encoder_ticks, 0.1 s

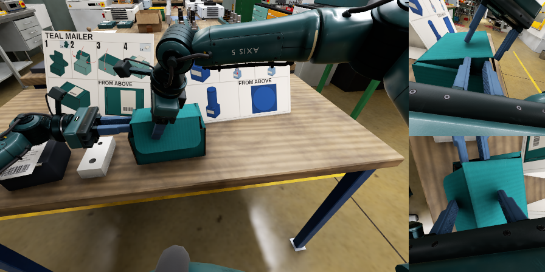R joints 111 15 -103 91 -82 58 -19, 505 57 131, 30 34 -89, 94 4 33, 70. L joints 51 49 -51 84 -33 63 -83, 516 133 123, 5 -100 -7, -100 -5 -1, 22. Torso joints 269. Base. Camera 113 -12 406, 75 -11 -65, -14 -99 0
3310,2223,873,3088,1116,2709,1829,70,2634,2601,1473,3000,1677,2761,1106,22,269,0,0,2048

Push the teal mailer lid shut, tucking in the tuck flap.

3309,2222,873,3086,1115,2709,1827,70,2634,2603,1470,3003,1673,2756,1110,22,269,0,0,2048
